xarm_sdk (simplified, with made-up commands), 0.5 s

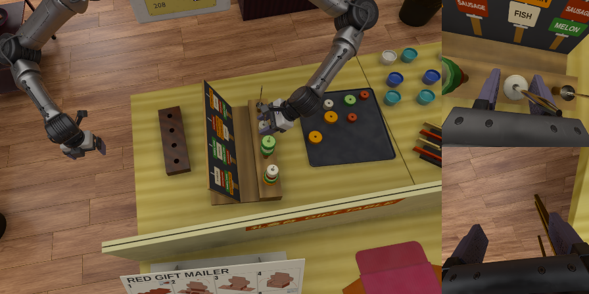R 377 -414 88, 0 0 -100, 0 100 0, 94. L 396 208 114, -6 -67 -74, -100 8 0, 45. Base. Camera 877 36 1047, -41 1 -91, 15 99 -5
right.set_servo_cartesian([376.5, -414.2, 88.1, -179.9, 0.0, -180.0])
right.set_gripper_position(850)
left.set_servo_cartesian([396.1, 208.2, 114.0, 179.8, -41.9, -94.5])
left.set_gripper_position(405)
base.move(0.0, 0.0, 0.0)

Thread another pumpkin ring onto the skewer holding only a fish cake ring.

right.set_servo_cartesian([376.4, -413.1, 88.1, -179.9, 0.0, -180.0])
left.set_servo_cartesian([409.5, 307.8, 110.4, 179.8, -41.8, -94.4])
left.set_gripper_position(522)
base.move(0.2, 0.0, 0.0)
